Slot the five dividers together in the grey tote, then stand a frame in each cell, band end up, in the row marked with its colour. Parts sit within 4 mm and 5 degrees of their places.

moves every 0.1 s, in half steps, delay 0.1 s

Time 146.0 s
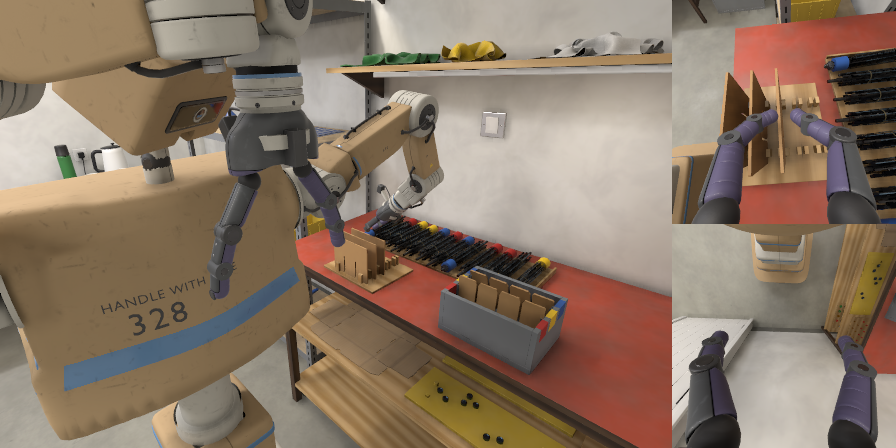C522 R486543336500600500573500568126t500426646i500574647e429494322 L524620532457572554578500563013t500515646i500485647e541522466

L478484516459496465500
L487482501455496460500
L493482494454496459500
L494486492461496464500
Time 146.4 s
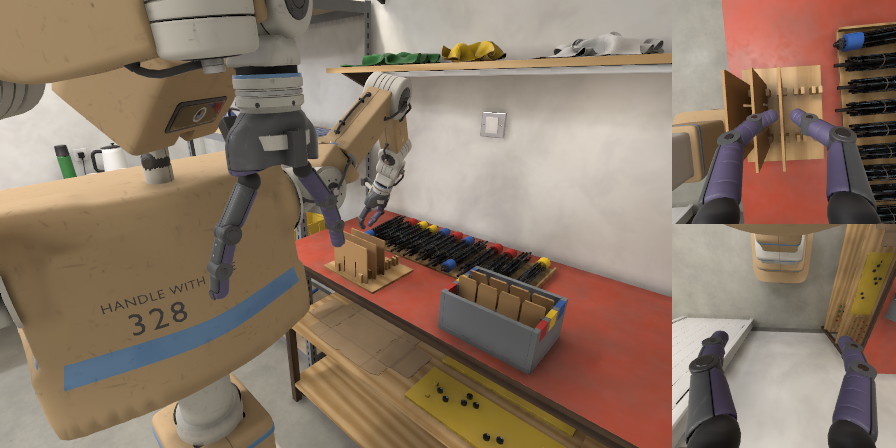C522 R486543336500600500573500568126t500426646i500574647e429494322 L521618534476593529576500565013t500515646i500485647e527513472

L495490493469498474500
L497494497483500485500
L497496499493500494500
hold
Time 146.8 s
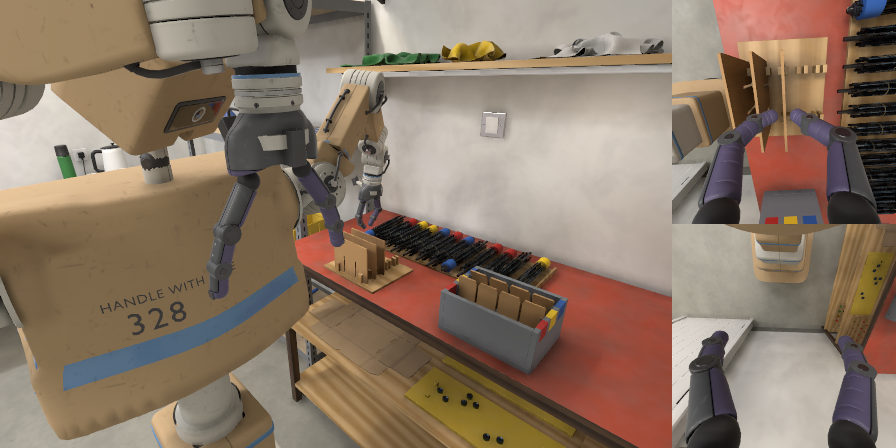C522 R486543336500600500573500568126t500426646i500574647e429494322 L521617533491599511576500566013t500515646i500485647e514510479

hold
L498512501
L498528501
L500536500
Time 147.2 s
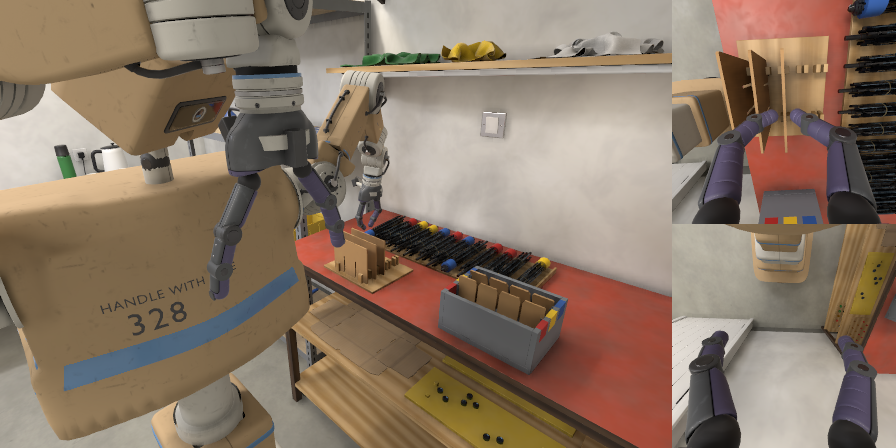C522 R486543336500600500573500568126t500426646i500574647e429494322 L521618533491599511575500566013t500515646i500485647e514511480

L499534498
L497528499
L497522499
L496512500
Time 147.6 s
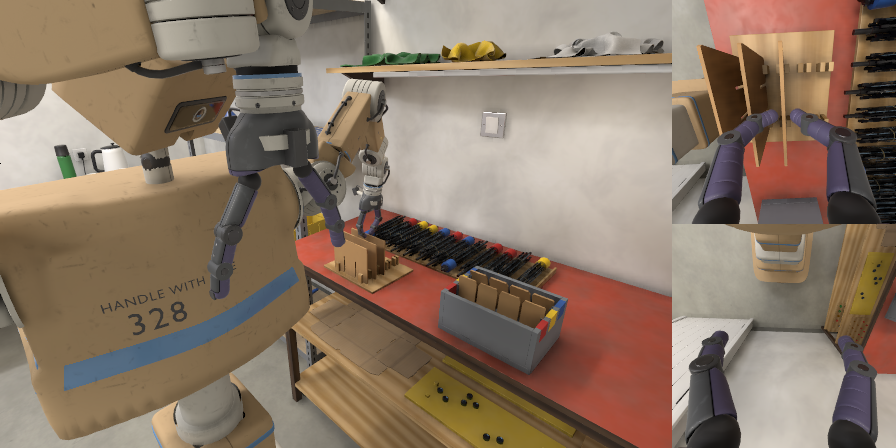C522 R486543336500600500573500568126t500426646i500574647e429494322 L521626533491599511575500566013t500515646i500485647e515516482

L497504499
hold
hold
L497496499
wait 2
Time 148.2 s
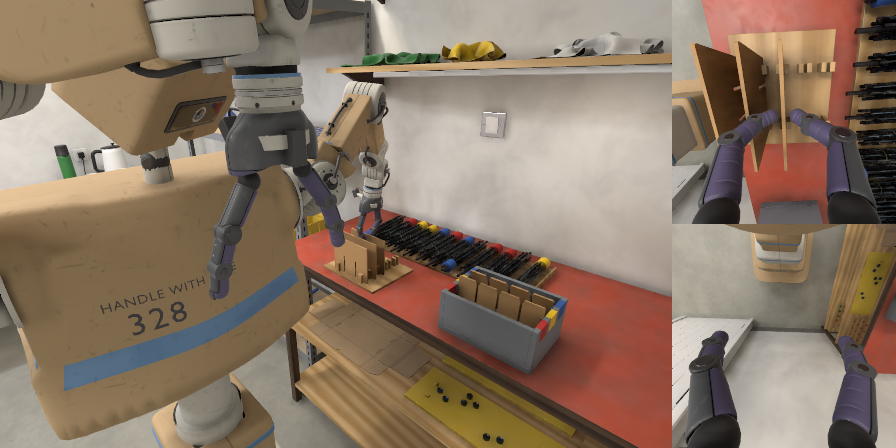C522 R486543336500600500573500568126t500426646i500574647e429494322 L521627533491599511575500566013t500515646i500485647e515517483

hold
L497498499t500496500i500505500
L497500499
Li500505500
L497500499t500496501i500505500
L497498499i500505500
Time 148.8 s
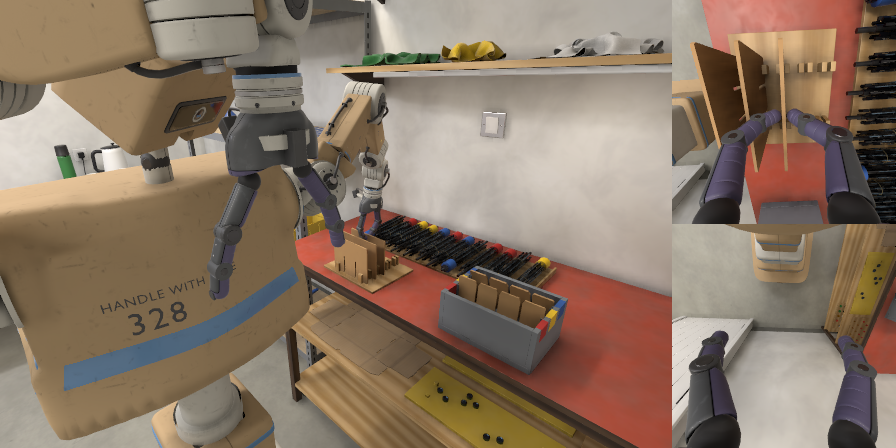C522 R486543336500600500573500568126t500426646i500574647e429494322 L521627533491599511575500566005t500512645i500490647e515517483

L497496499t500496500i500505500
L498494501t500496498i500506497
L497490499t500489494i500516491
L497476499t500483491i500525485
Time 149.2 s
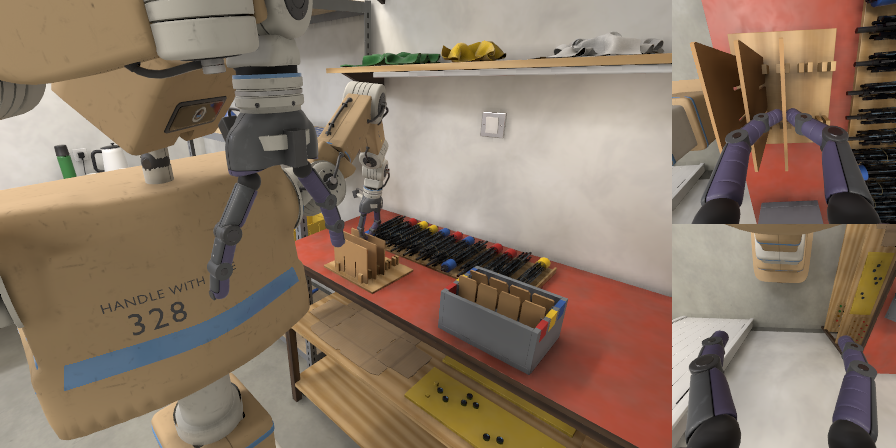C522 R486543336500600500573500568126t500426646i500574647e429494322 L521627533491599511575500566001t500510647i500492647e515517483

L497458499t500482490i500527484
L499440498500498500500t500482490
L504432498500496500500
L516430496501492502500
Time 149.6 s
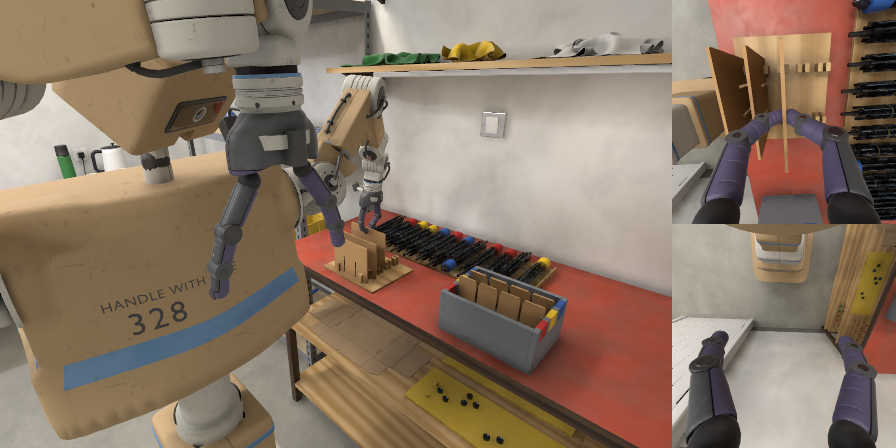C522 R486543336500600500573500568126t500426646i500574647e429494322 L521620532490599511575500566000t500508645i500494646e514512480

L528432490501488502500
L552438478503480503500
L572442470504472505500
L586452457504466505500
